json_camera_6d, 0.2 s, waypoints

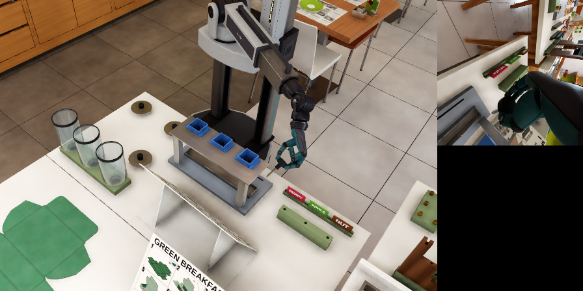R 245 63 1516, -71 68 19, 67 73 -15, 32, tips 16 20 122, 23 67 123, 6 68 123, -8 29 64, -17 31 56. Base. Camera 2067, 6 -68 -73
{"arm": {"position": [0.245, 0.063, 1.516], "rotation": [0.238, -0.018, 0.971, 0.667, 0.730, -0.150], "gripper": 0.032, "thumb": [0.016, 0.020, 0.122], "index": [0.023, 0.067, 0.123], "middle": [0.006, 0.068, 0.123], "ring": [-0.008, 0.029, 0.064], "little": [-0.017, 0.031, 0.056]}, "base": [0.000, 0.000, 0.000]}

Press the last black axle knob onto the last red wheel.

{"arm": {"position": [0.241, 0.047, 1.531], "rotation": [0.079, 0.004, 0.997, 0.662, 0.748, -0.055], "gripper": 0.017, "thumb": [0.016, 0.036, 0.119], "index": [0.023, 0.060, 0.121], "middle": [0.006, 0.060, 0.120], "ring": [-0.008, 0.029, 0.063], "little": [-0.016, 0.031, 0.057]}, "base": [0.000, 0.000, 0.000]}
